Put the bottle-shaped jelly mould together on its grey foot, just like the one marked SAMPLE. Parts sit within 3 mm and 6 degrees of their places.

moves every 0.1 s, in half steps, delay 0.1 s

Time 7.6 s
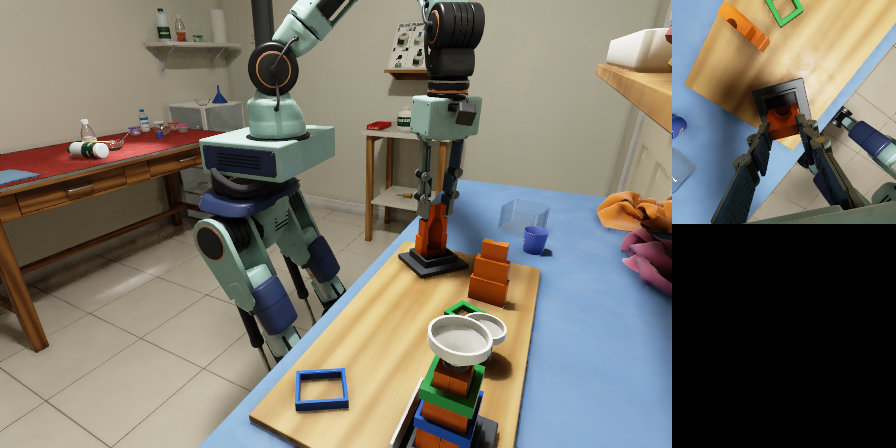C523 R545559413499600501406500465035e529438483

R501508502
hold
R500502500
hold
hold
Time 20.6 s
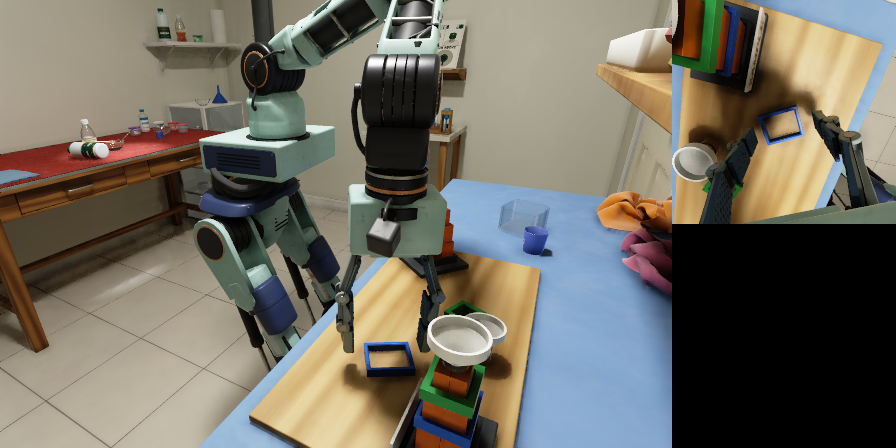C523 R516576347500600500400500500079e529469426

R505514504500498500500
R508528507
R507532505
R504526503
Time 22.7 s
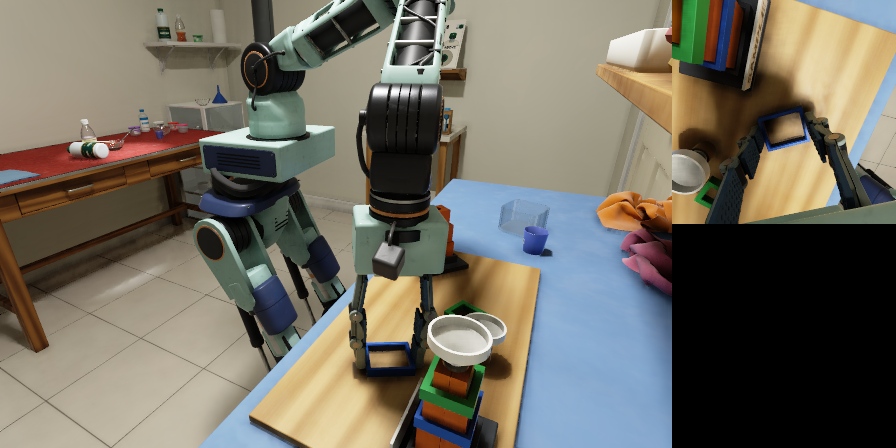C523 R517582348500600500400500499058e530472425

R509444520500496500500
R517442539501494502500e511456544
R527442561503490501500e516450562
R534448577503488501500e517448573
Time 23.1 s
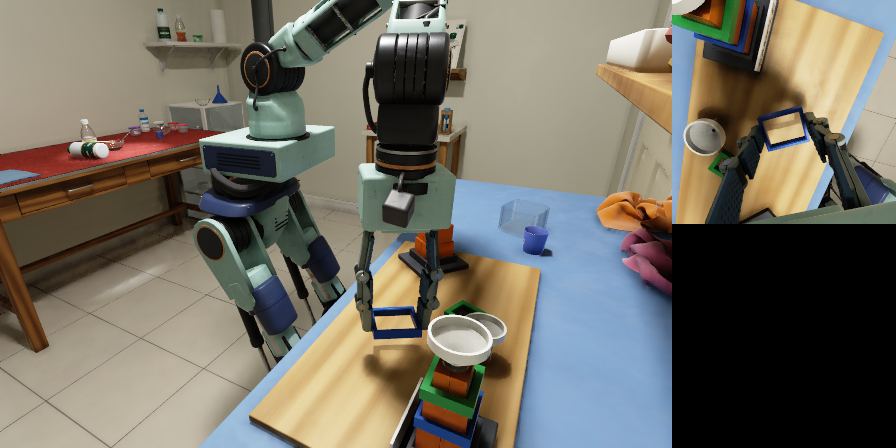C523 R520570354500600499400500495058e530464431

R539456586502488499500e513446582
R541460590503486501500
R541462590503486501500
R542462589503486501500
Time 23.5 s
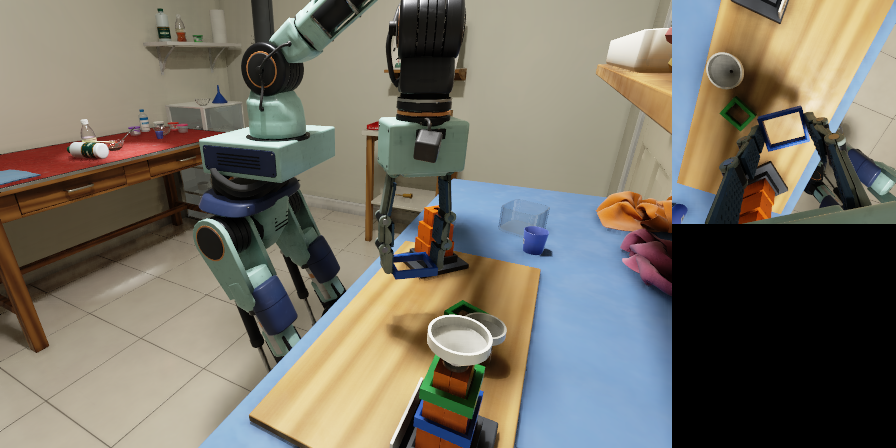C523 R528560373500600500401500485058e533451449

R540464588503486501500e494460584
R541462590501486502500e490462585
R543464590500486500500e482462583
R543470590503486501500e478468576
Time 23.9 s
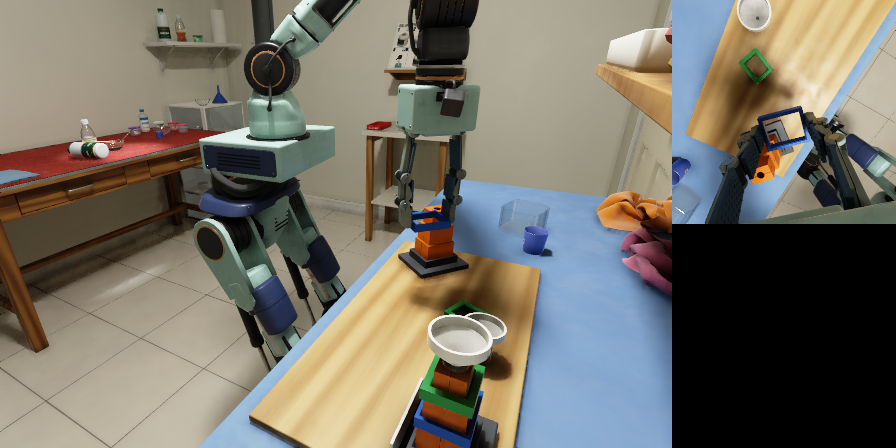C523 R537551393500600499403500474058e531441468

R537486583503488501500e480478564
R532502569503490501500e488488548
R521526546502494499500e502502524
R513544523502496499500
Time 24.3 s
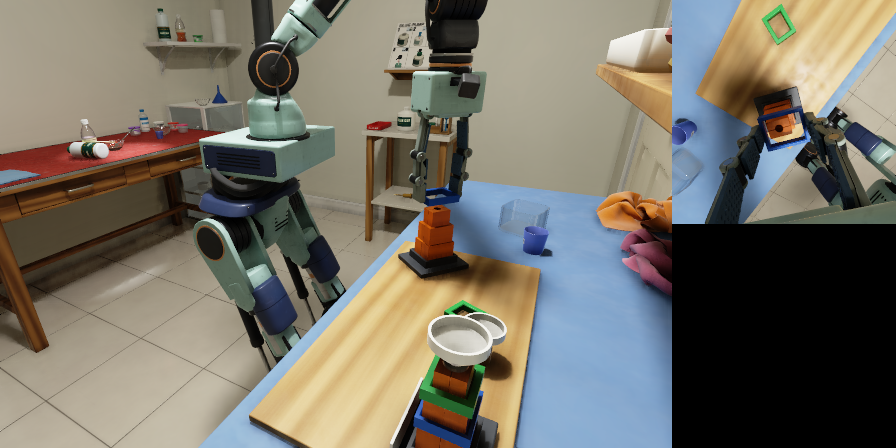C523 R545550410500600500406500466058e526436483

R505546509
R500534500
R500518500
R500506500
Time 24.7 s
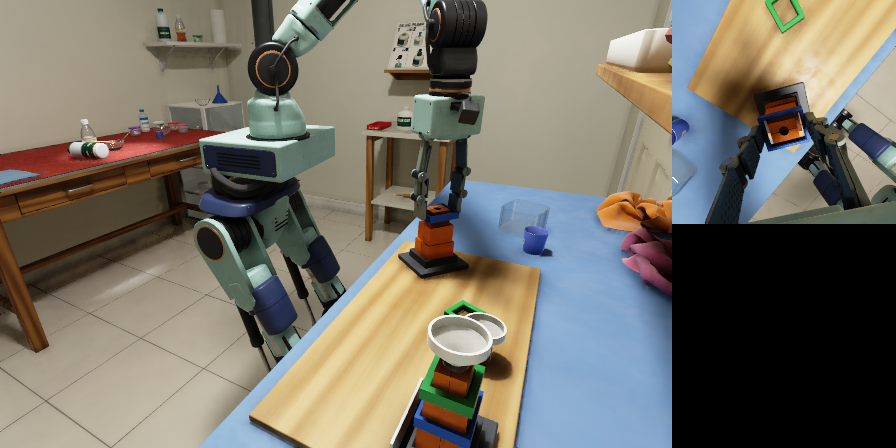C523 R545558412500600501406500465058e529439482

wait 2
R500500500
R500502500
R500506500
R502508499
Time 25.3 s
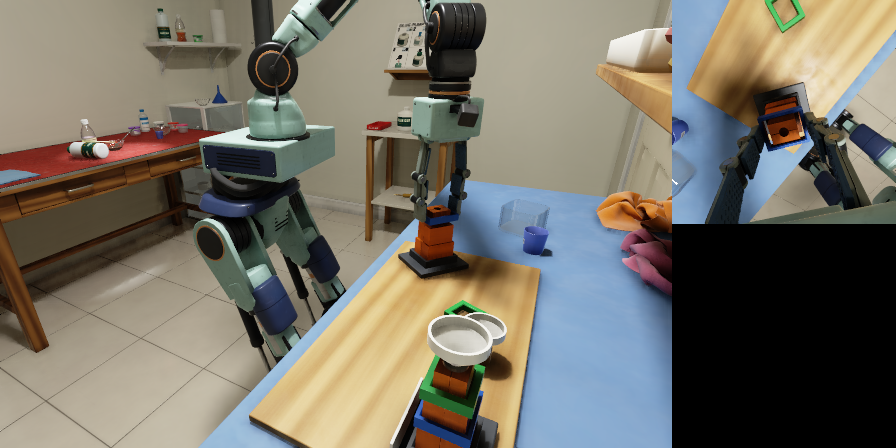C523 R546559412500600501406500465058e530439482

R502508499
R500508500
R500510500
R499510498
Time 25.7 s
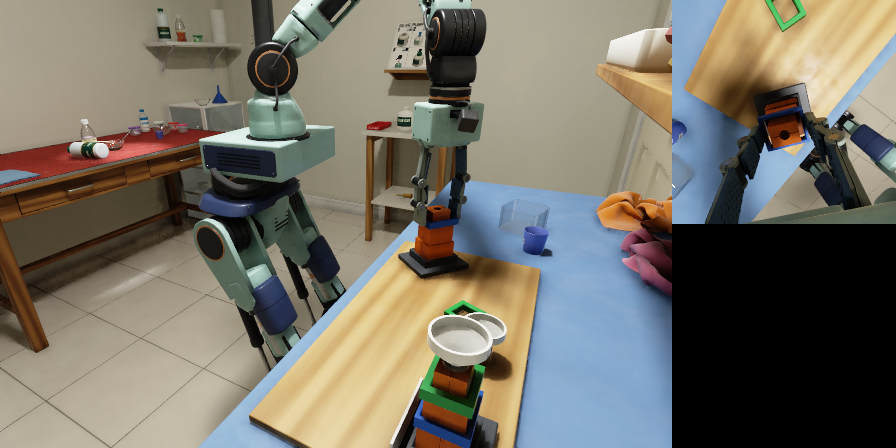C523 R546561412500600501406500465058e531440481

R500510500
R500510500
R500510500
R500510500
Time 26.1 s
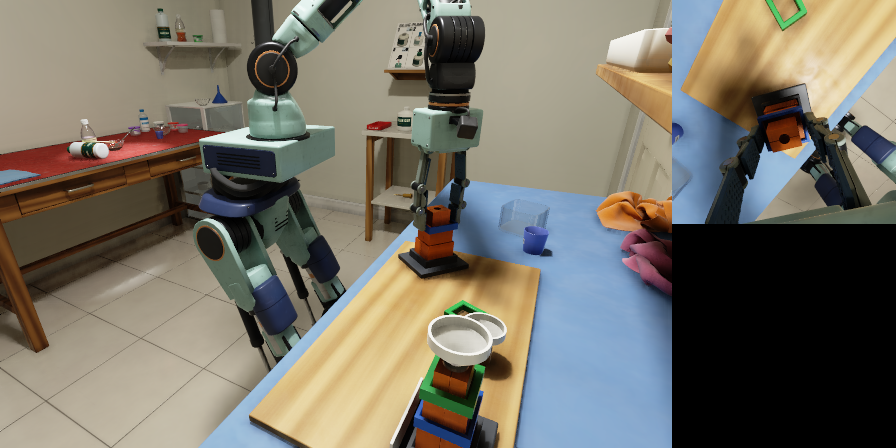C523 R546563411500600501406500465058e532441480

R500510500
R500510500
R500510500
R500510500
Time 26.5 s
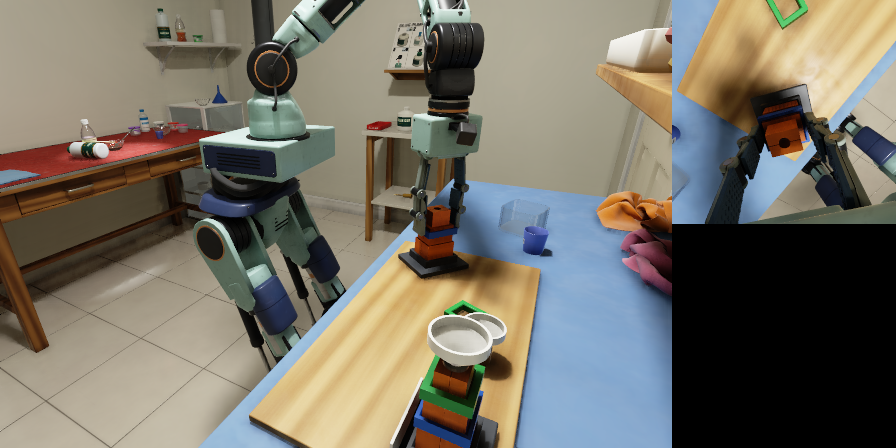C523 R546566411500600501406500465058e532442479

R500510500
R500510500
R500510500
R500510500
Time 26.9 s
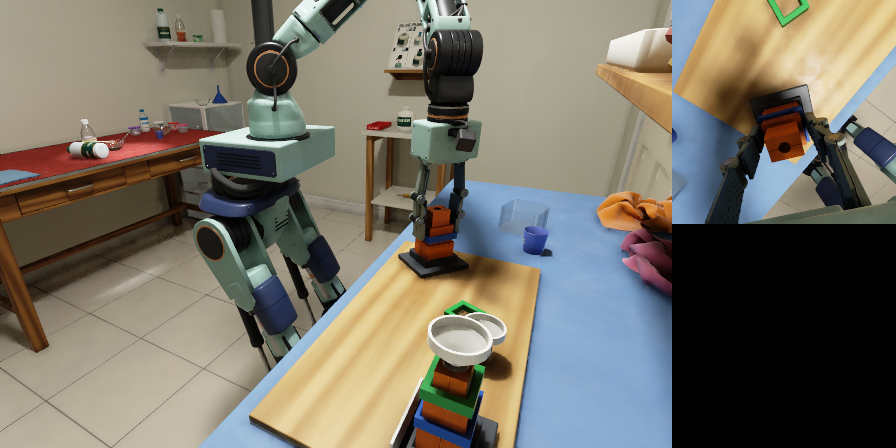C523 R546568412500600501406500465058e533443478

R500508500
R500506500
hold
hold
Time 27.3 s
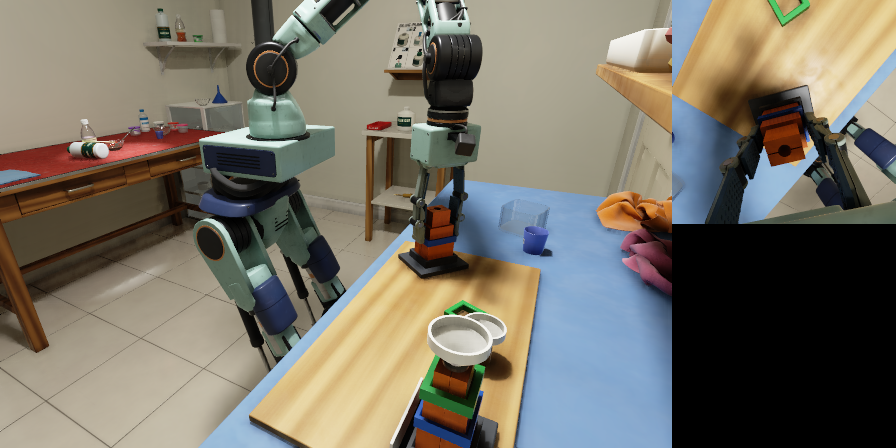C523 R546569411500600501406500465058e534443478

R500500500
hold
hold
hold
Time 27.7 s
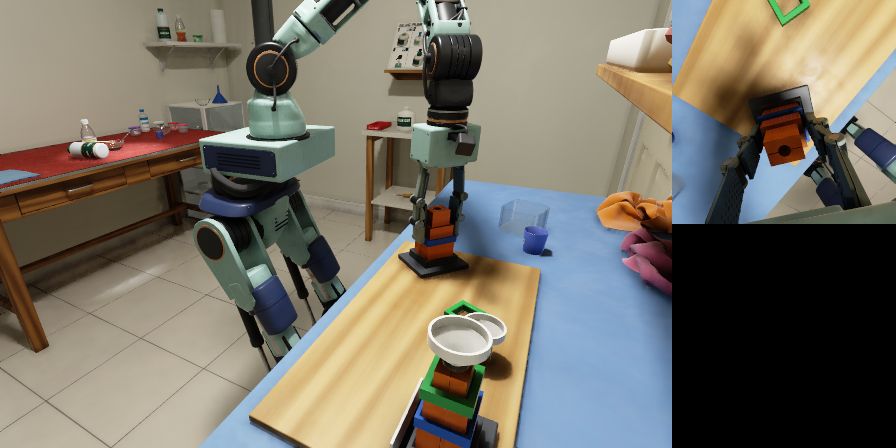C523 R546569411500600501406500465058e534443478

R500500500500500500519
hold
hold
hold
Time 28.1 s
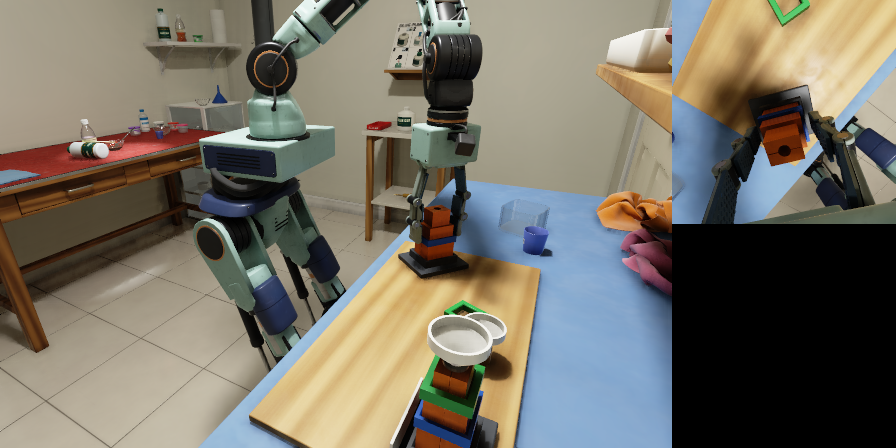C523 R546569411500600501406500465076e534443478

hold
hold
R500484500
R501464497
R501440493500498500500
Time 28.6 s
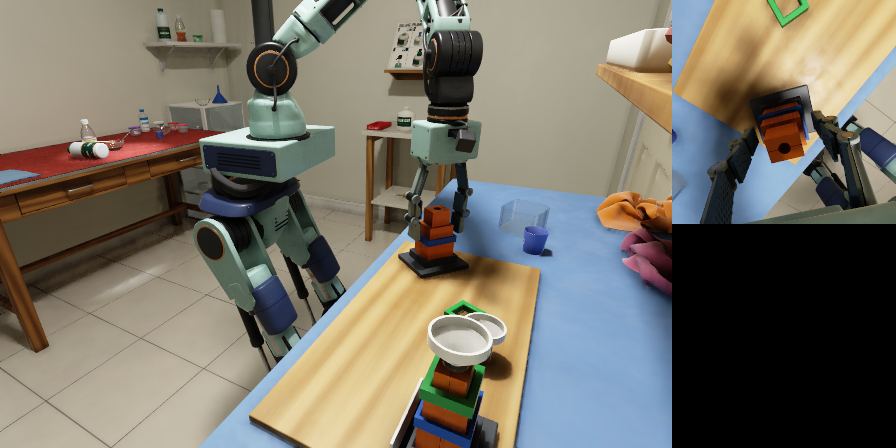C523 R546567411500600501406500465077e533443478

R500428484500496500500
R503438469500494500500
R502460451499490503497e502504478
R503494432499486503500e521524456
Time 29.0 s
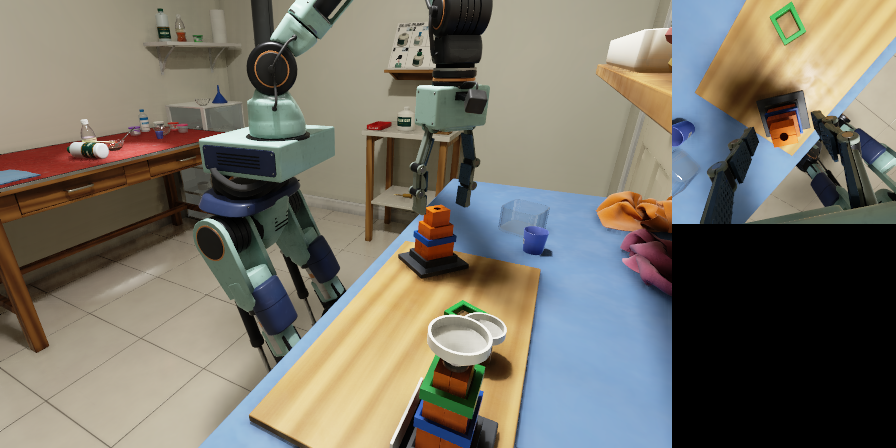C523 R546553406500600500408500462077e528437479

R505522422500484500492e528536434
R506542416500484500500
R505554417500484500496
R505560419499484498500
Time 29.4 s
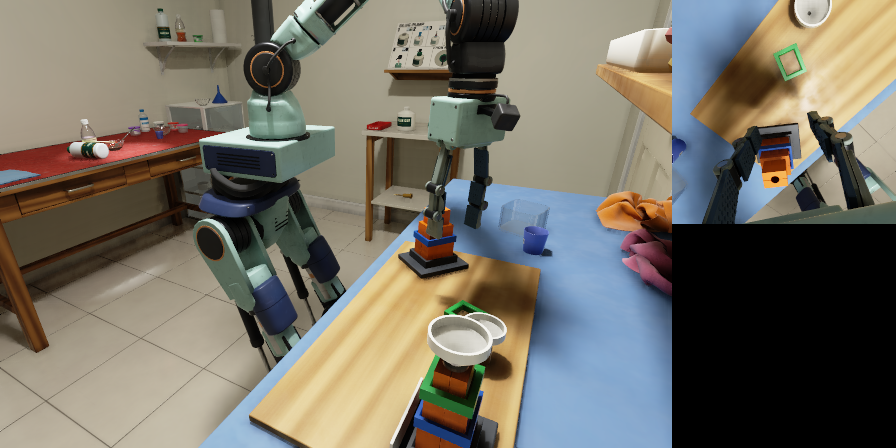C523 R547558389499600501413500451066e533444466

R505560422499484498500
R504554434497486499500
R505548447497490499500e511546453
R504538466497492499500e509536470
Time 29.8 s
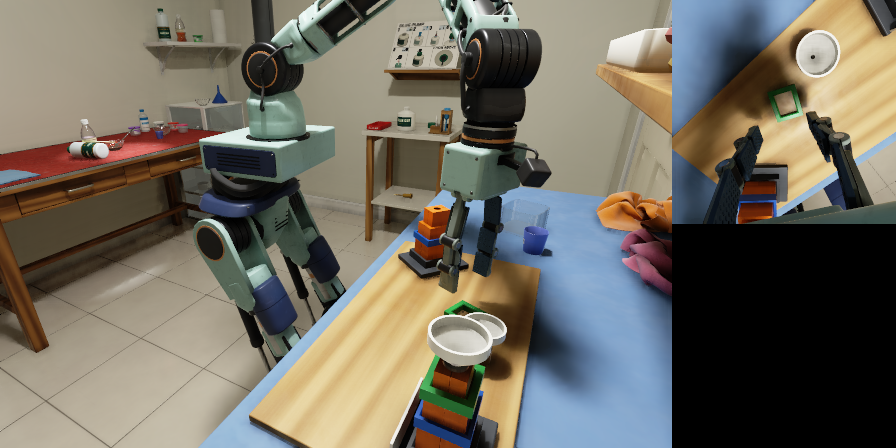C523 R548571373499600501419500442065e537456450

R501528481e505522484
R501514493
hold
hold
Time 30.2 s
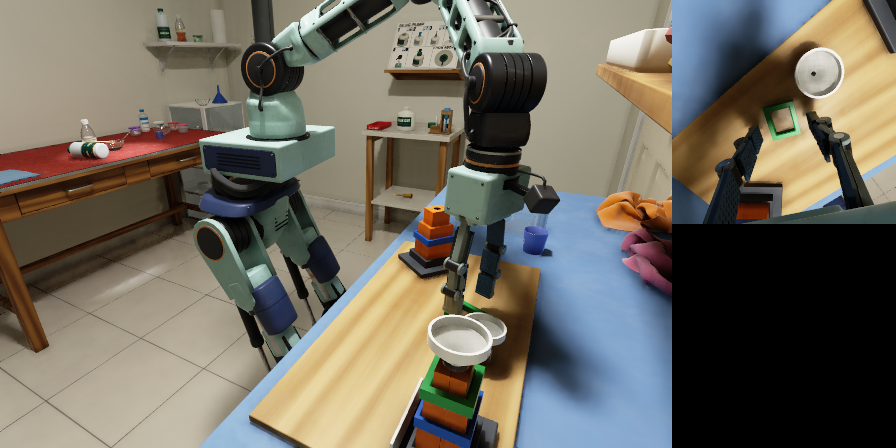C523 R549576369499600500420499440065e538462445

R500500500
R500504500
R502516499
R503528498
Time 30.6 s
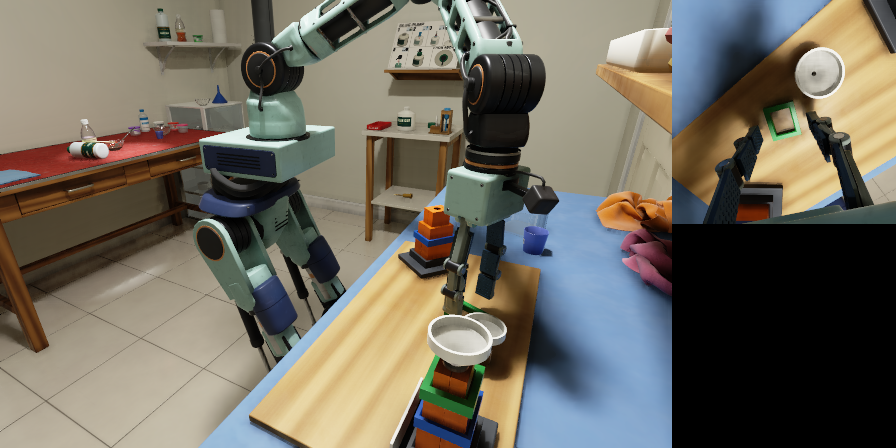C523 R549576369499600500420499440065e538462445

R503528498
R502522499
R500512500
R500504500
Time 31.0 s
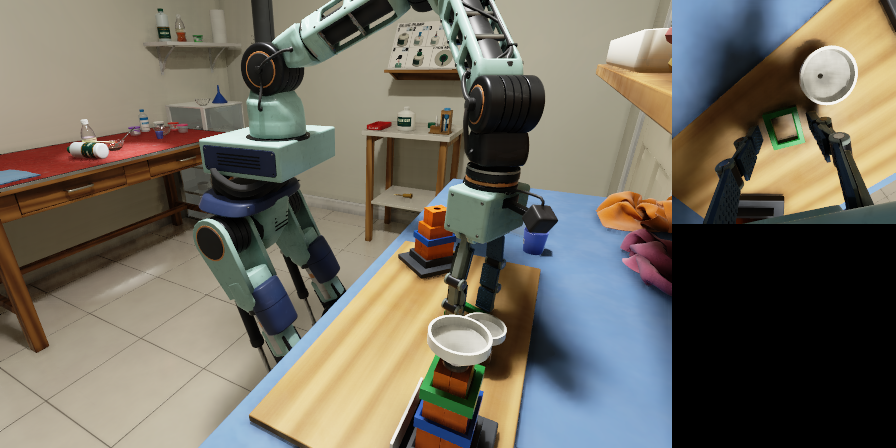C523 R549582369499600500420499440065e539465443

hold
R500500500500498500460
R500500500500498500460
R500500500500500500460
R500500500500500500460
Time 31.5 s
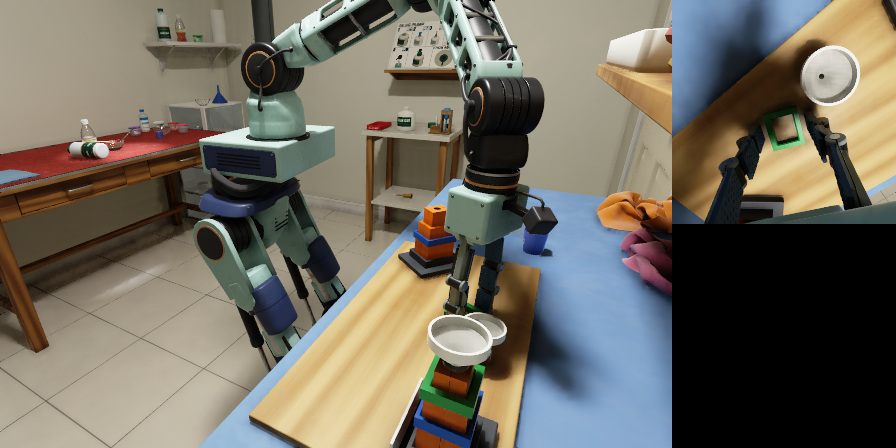C523 R550582369499600500421499439054e539466443

R500500500500500500490
R500500500500500500490
R500500500500500500490
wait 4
R498480501500494500500
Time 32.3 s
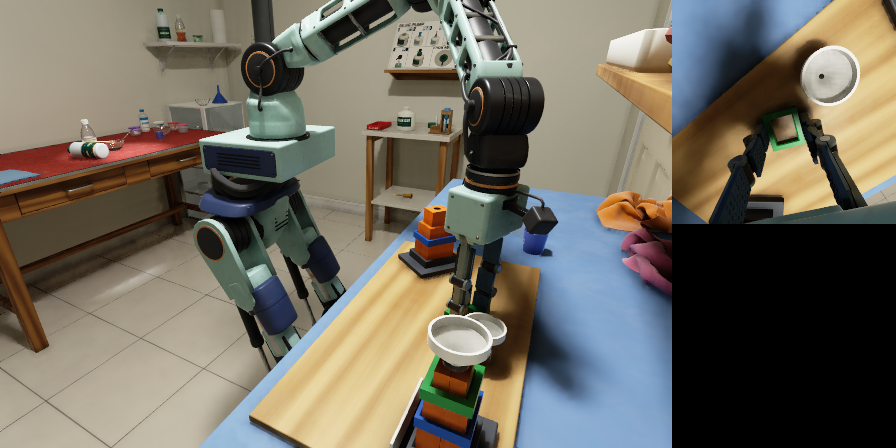C523 R550582369500600500421499439044e539466443

R499456503500484500500
R500430512502466499500
R498416526503450501500e476438531
R497412545503440501500e473430547
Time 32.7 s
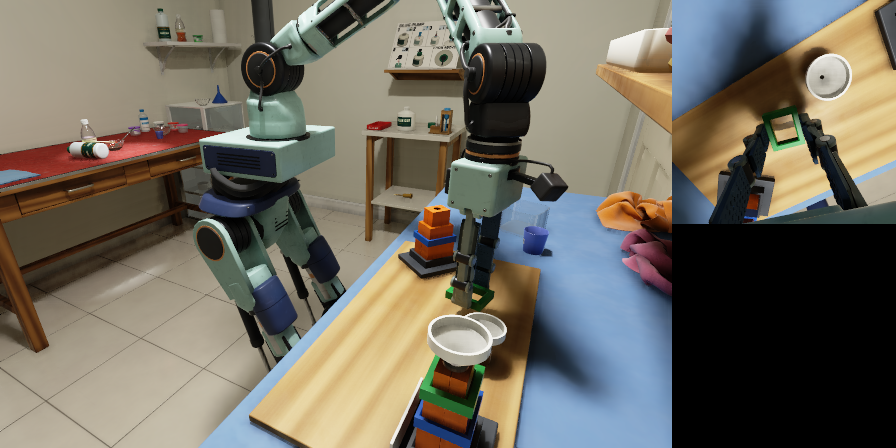C523 R549571371500600499434500425044e536459445

R496418564501434502500
R493434577502436503500
R492450589504436503500
R493462598504434503500
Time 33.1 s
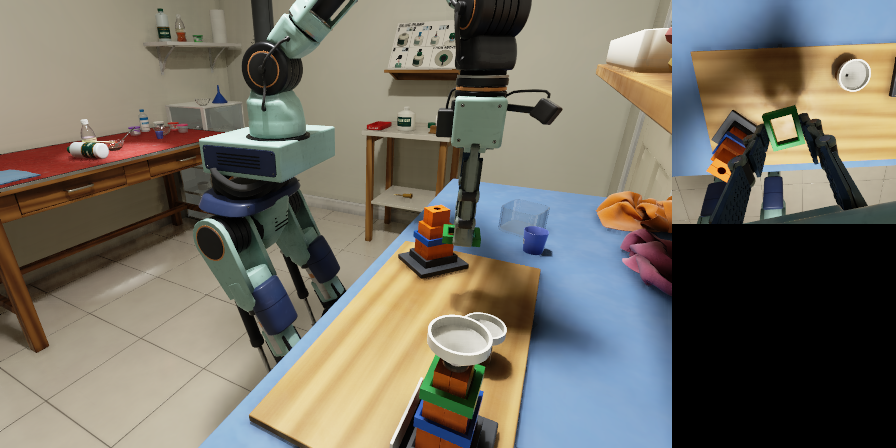C523 R548554386500600499478499403044e528442457

R493472598502438503500
R494486592501444502500e453456551
R495498581503450501500
R497512552503468501500
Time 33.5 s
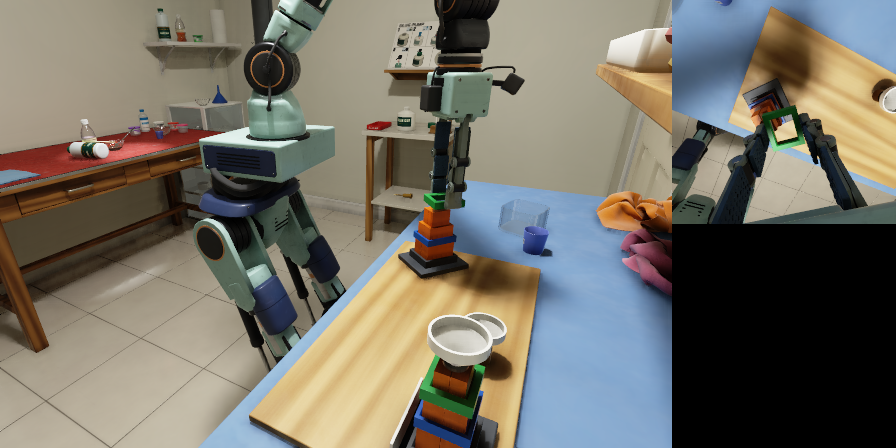C523 R546549407500600499523499403044e516428470

R499522523501484502500
R500518509
hold
hold
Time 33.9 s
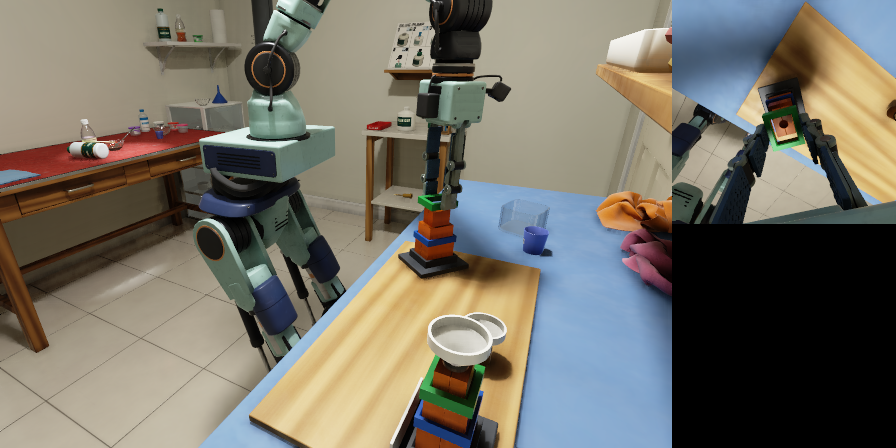C523 R546552412499600499534500406044e514427472

hold
R500500500
R500504500
R501508502500498500500
R503510501
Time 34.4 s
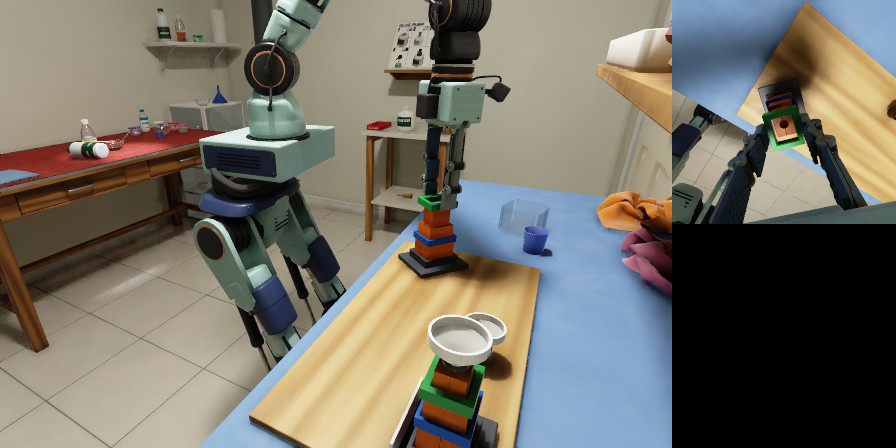C523 R546553412499600499534500406044e514427472

R500510500
R500510500
R500510500
R500510500
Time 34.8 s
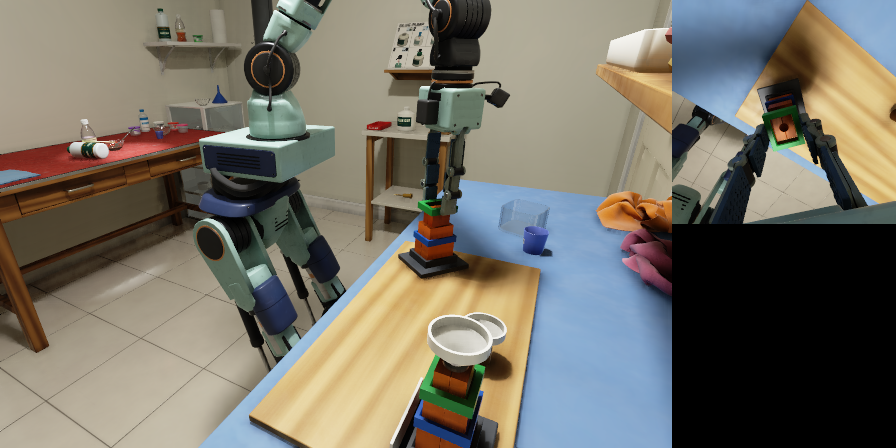C523 R546555412499600500535500406044e515428471

R500510500
R500510500
R500510500
R500510500
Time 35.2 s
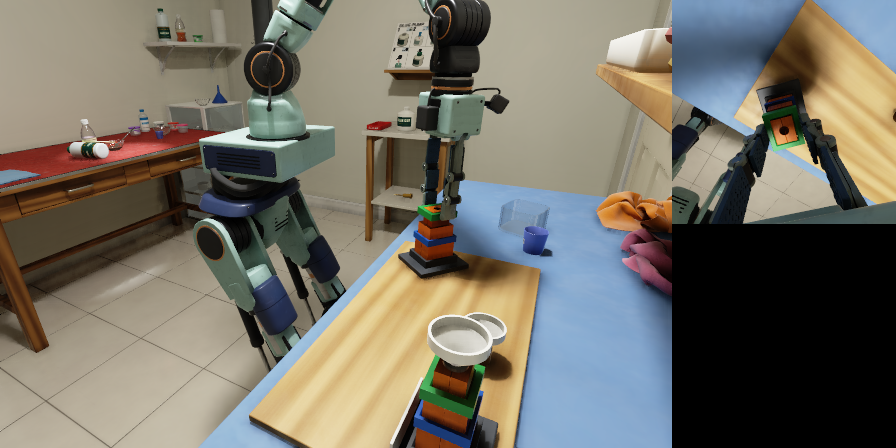C523 R546557412499600499535500406044e516429470

R500510500
R501510502
R500510500
R500510500
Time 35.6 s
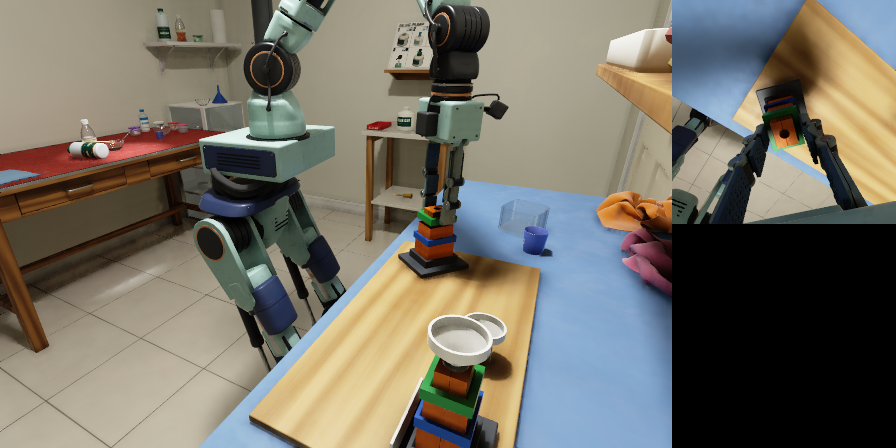C523 R546559412499600500535500406044e518430470

R500510500
R500506500
hold
hold
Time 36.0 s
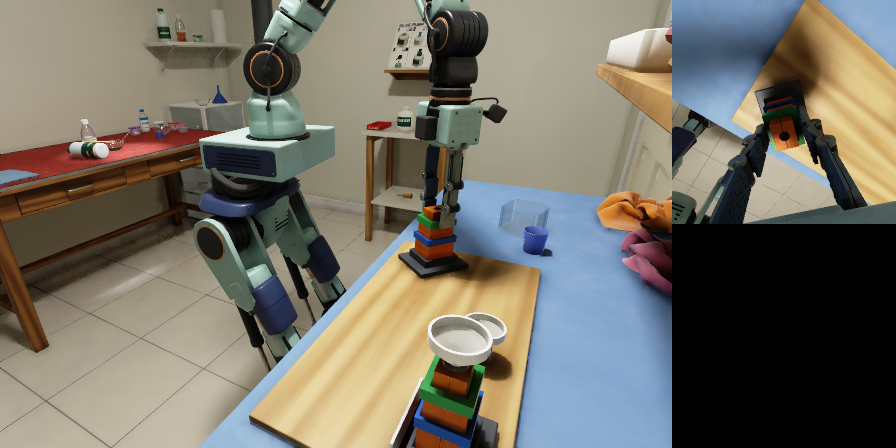C523 R546561412499600499535499406044e518430469

R500500500500500500500
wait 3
R500500500500500500519
hold
hold
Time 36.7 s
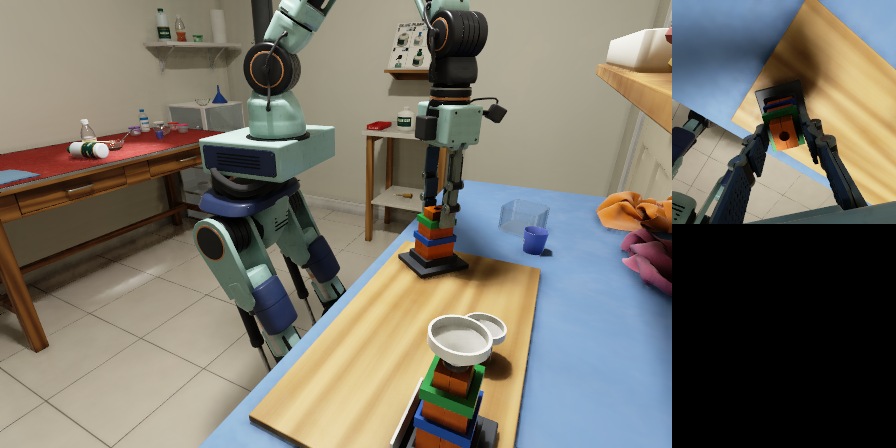C523 R546561412500600499535499406046e518430469

hold
hold
hold
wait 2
R501482497
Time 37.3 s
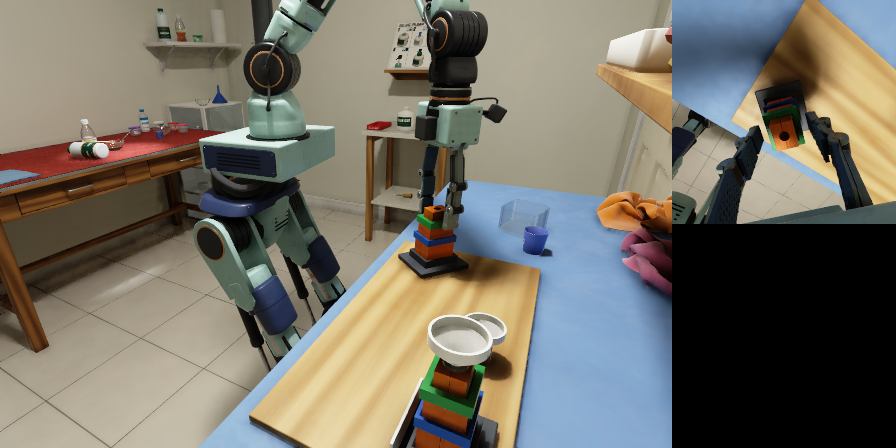C523 R546561412500600499535499406063e518430469

R501460493501500502500
R499442478
R500440459
R500462429
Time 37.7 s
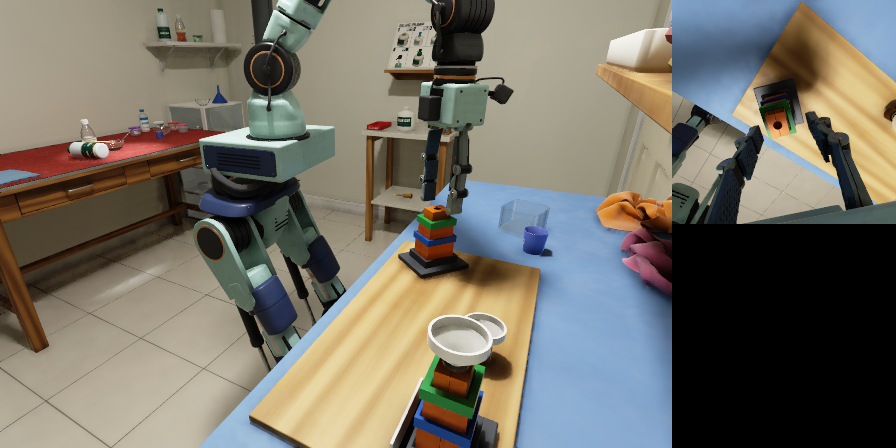C523 R546551408499600499535500406063e515428470

R500490406502500499503
R501514394e539544435
R500528397500500500506
R500534397
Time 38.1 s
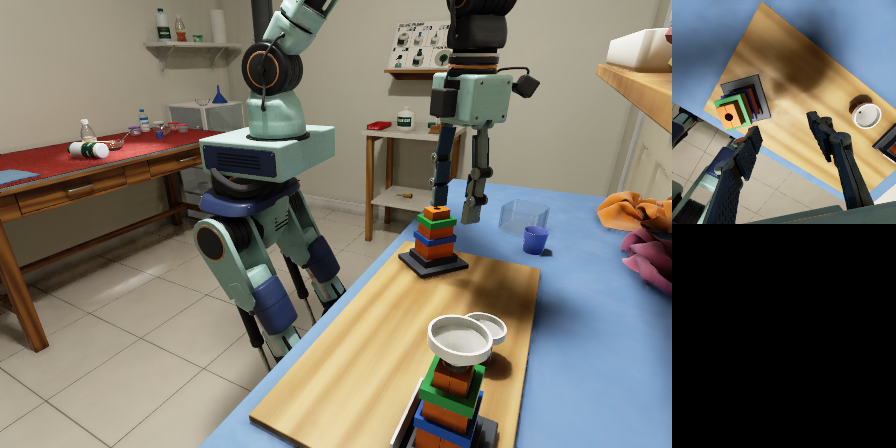C523 R546550388499600501535501406068e519433460

R499536395
R499536395
R501536399e513568424
R501538410e510566431
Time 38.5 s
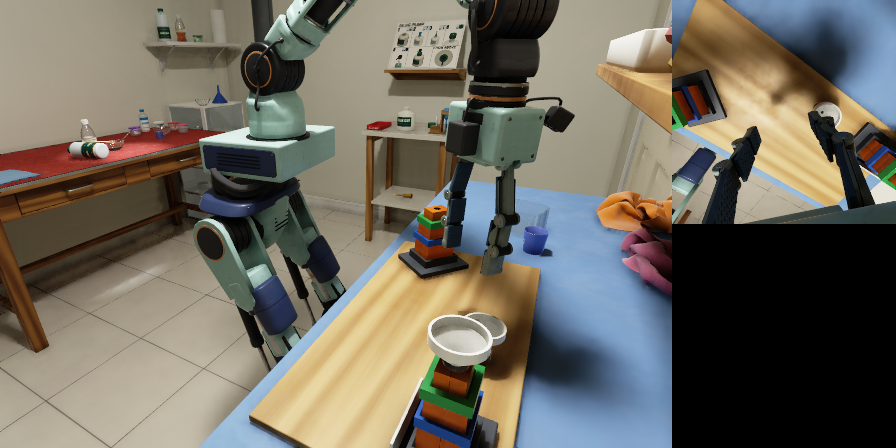C523 R547557365499600501535501406070e524446442

R499538425499500498503e502558442
R500532447
R501526470
R502516487
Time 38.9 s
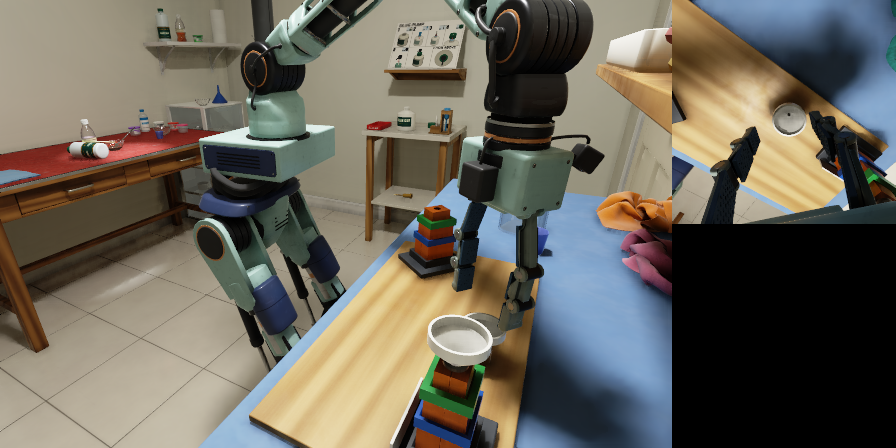C523 R546565351499600502535502406073e525460428

hold
hold
hold
hold
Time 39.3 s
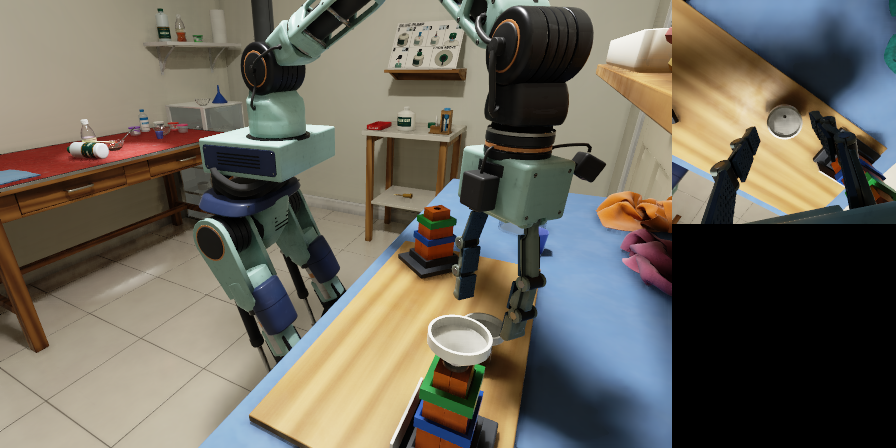C523 R547566350500600501535501406073e525462427

hold
R502516499
R502532499
R499534498
R499524498
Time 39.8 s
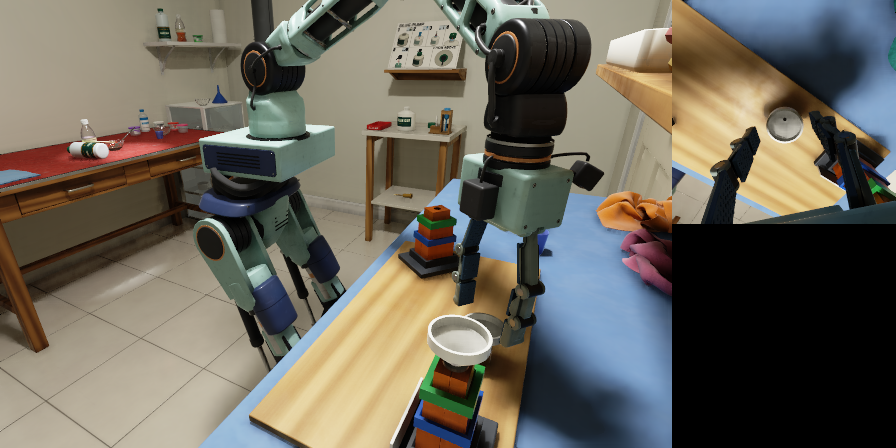C523 R547570350500600501535501406073e526463426

R500514500
hold
hold
R500498500500500500460
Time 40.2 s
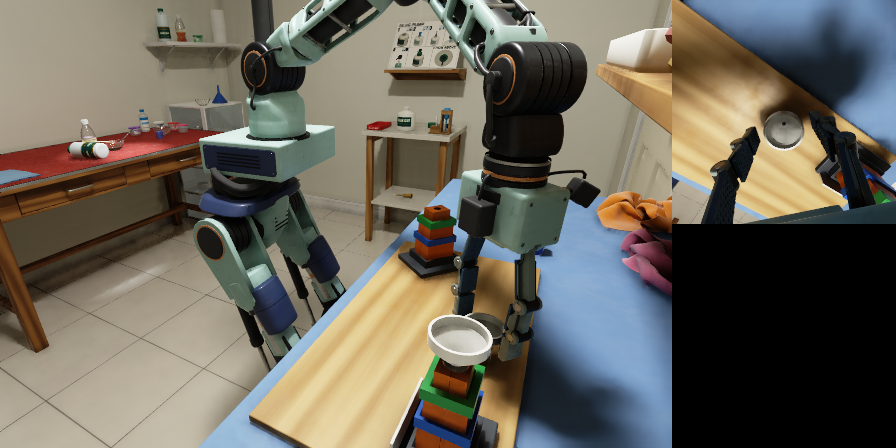C523 R547573349500600501535501406073e526465425

R500500500500500500460
R500500500500500500460
R500500500500500500460
R500500500500500500460
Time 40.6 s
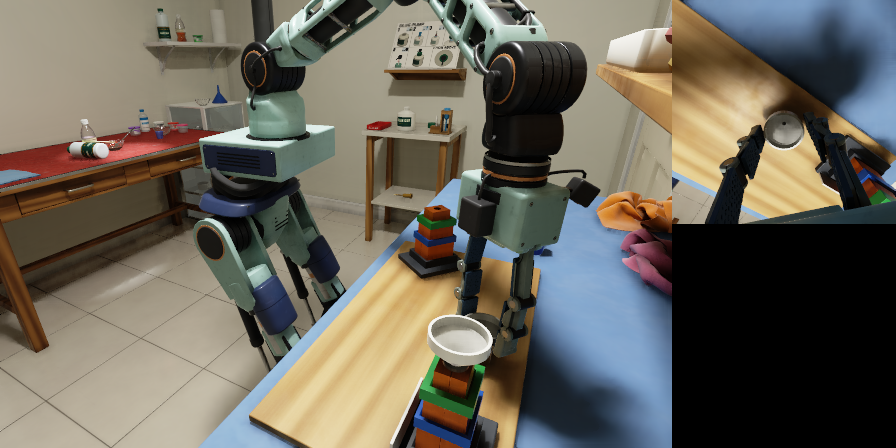C523 R547573350500600501535501406051e526465425

R500500500500500500490
R500500500500500500490
R500500500500500500490
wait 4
R500478500
R499456503
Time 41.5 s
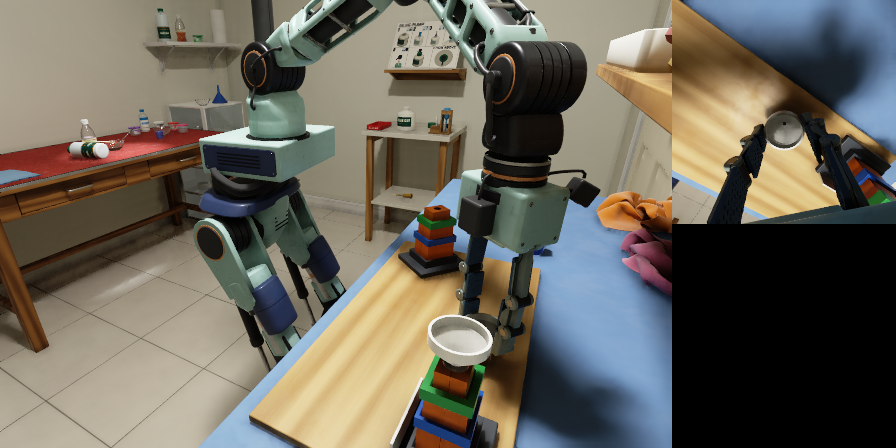C523 R547573350500600501535501406051e526465425

R499442519
R501436538
R500440566498500501500e502436565
R498450588e501432580
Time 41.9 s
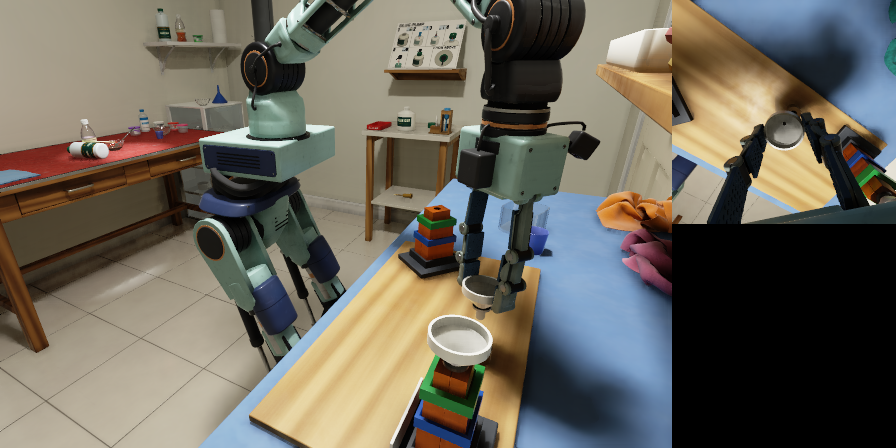C523 R547560355500600500535500406051e525456431

R499460601e495434581
R498466604
R499468601502500503500
R500468603
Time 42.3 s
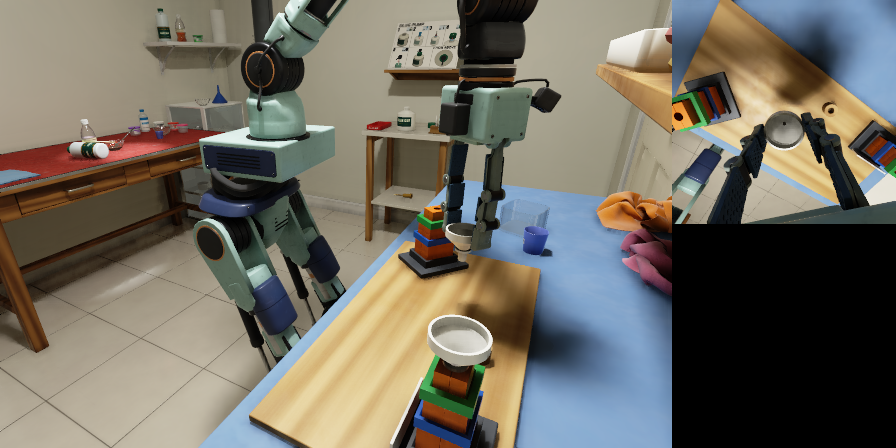C523 R546551378500600499535499406051e523440449

R499470606
R498472604501500502500
R500478594e465464565
R501484584
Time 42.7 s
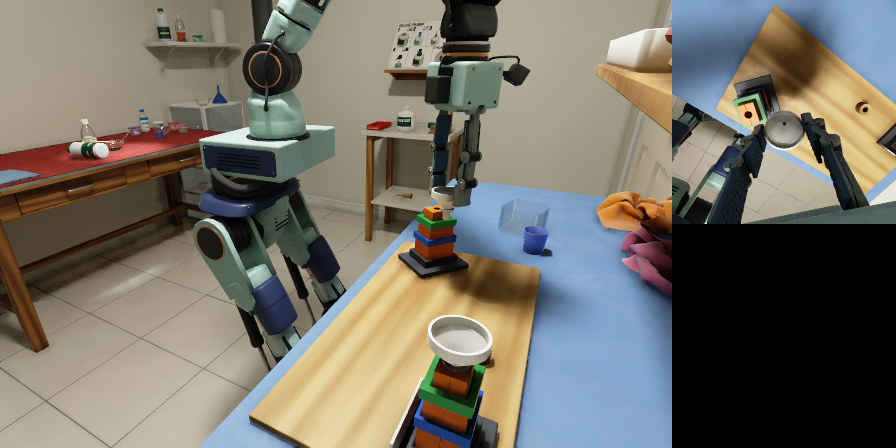C523 R546545400499600499535499406051e514428465

R501498559
R499506535501500502500
R500508516
hold
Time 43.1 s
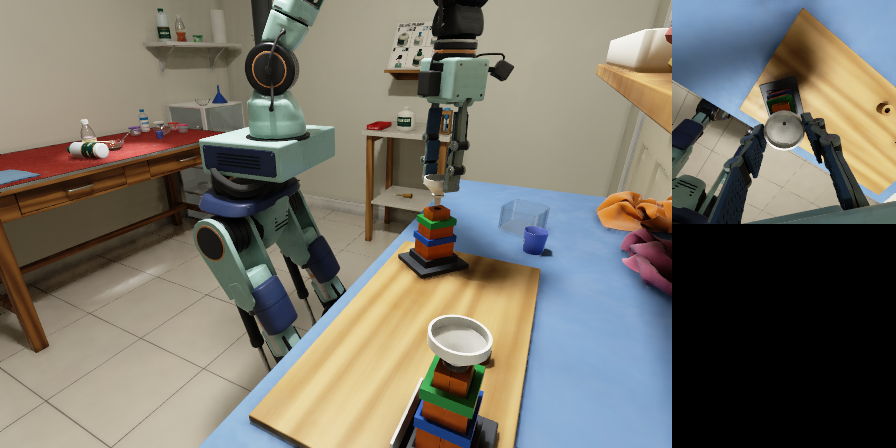C523 R546544412498600499535499406051e509424474

hold
hold
R502500499
R503502501
R503506501
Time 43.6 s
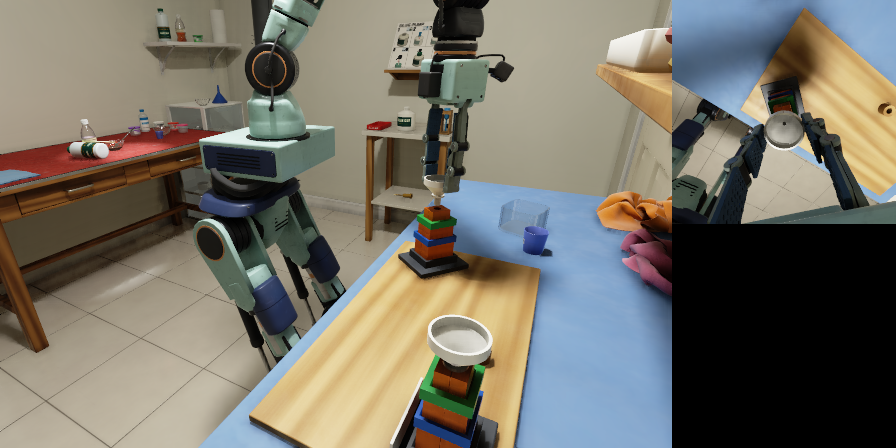C523 R546545412498600499535500406051e509424474

R502510499
R499510498
R499508498
R500508500
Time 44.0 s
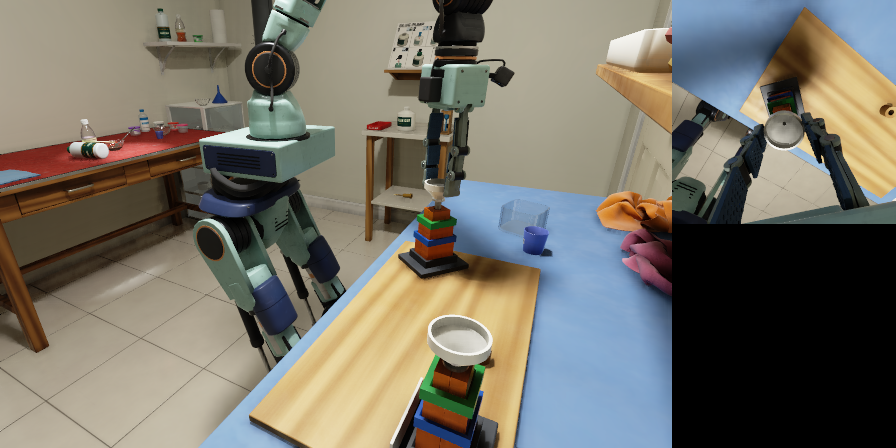C523 R546547412498600499535500406051e511425473

R501510502
R501510502
R500510500
R500510500
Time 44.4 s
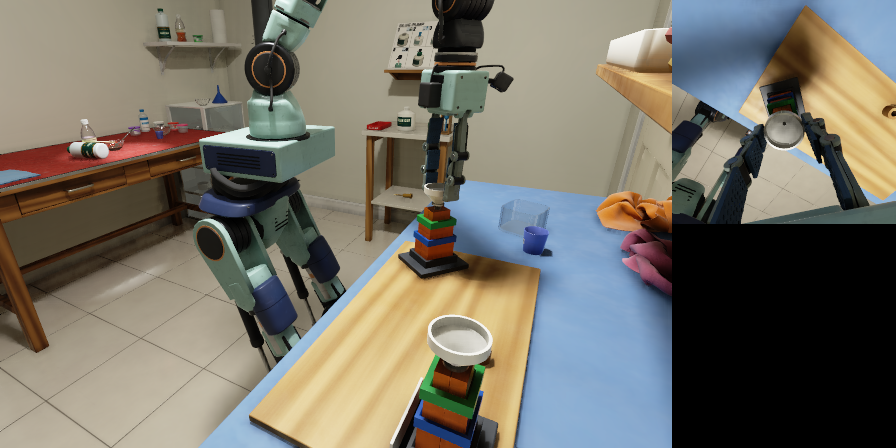C523 R546549412498600499535500406051e512425473

R500508500
R500506500
hold
hold
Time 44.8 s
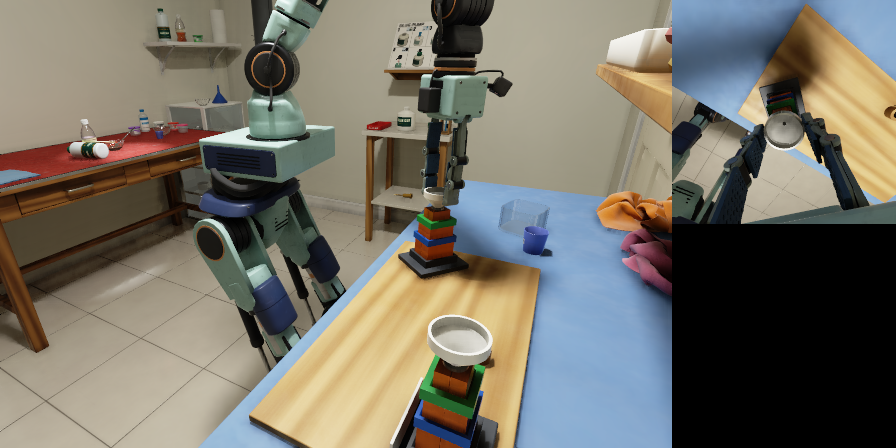C523 R546550412498600499535500406051e513426472

R500500500500500500519
hold
hold
hold
hold
